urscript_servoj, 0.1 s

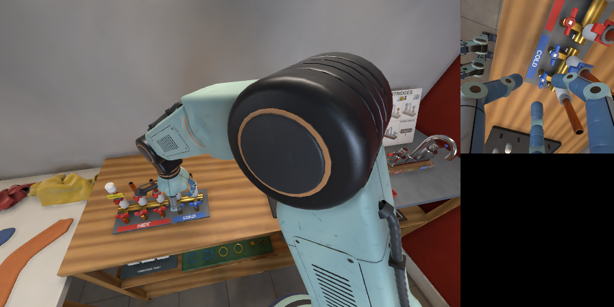R joints -38 23 102 -7 49 51, 392 301 1032, 5 0 -100, 99 -15 5, 43, tips 0 -30 147, 25 15 147, -25 14 147. Torso joints 306. Base. Head -11 45. Camera 49 196 1561, 69 -13 -71, -18 -98 0
servoj([-0.6680, 0.3932, 1.7770, -0.1166, 0.8617, 0.8892])
rq_move(178)
set_thumb([0.000, -0.030, 0.147])
set_index([0.025, 0.015, 0.147])
set_middle([-0.025, 0.014, 0.147])
set_torso([0.306])
set_base([0.000, 0.000, 0.0000])
set_head([-0.1842, 0.7867])

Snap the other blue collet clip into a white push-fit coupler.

servoj([-0.5882, 0.3533, 1.8194, -0.1128, 0.8712, 1.0255])
rq_move(174)
set_thumb([0.000, -0.031, 0.147])
set_index([0.027, 0.016, 0.147])
set_middle([-0.027, 0.015, 0.147])
